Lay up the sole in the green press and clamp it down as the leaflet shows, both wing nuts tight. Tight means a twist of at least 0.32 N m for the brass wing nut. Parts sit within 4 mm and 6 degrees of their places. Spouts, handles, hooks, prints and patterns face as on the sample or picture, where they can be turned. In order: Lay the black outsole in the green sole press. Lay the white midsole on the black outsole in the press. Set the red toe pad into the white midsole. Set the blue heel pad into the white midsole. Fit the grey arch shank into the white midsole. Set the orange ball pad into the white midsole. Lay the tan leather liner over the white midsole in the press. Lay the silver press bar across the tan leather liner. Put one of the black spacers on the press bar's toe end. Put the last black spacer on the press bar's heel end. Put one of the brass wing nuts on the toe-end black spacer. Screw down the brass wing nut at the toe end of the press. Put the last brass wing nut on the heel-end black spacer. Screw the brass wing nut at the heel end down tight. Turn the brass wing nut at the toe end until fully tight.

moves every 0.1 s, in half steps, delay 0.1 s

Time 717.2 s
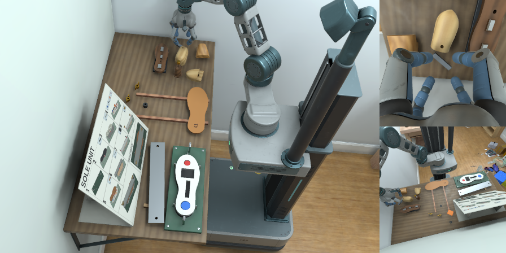C555 R512823607500600499427500569059t500461658i539500658m500539658r461500658e560732561

hold
hold
R500510503
R501522508500498500500
R501536513
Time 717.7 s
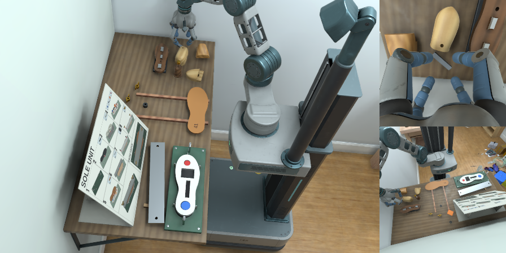C555 R512825608500600500427500569059t500461658i539500658m500539658r461500658e560733561

R501546513500498500500
R501544508
R500536503
R500526500
R500518500
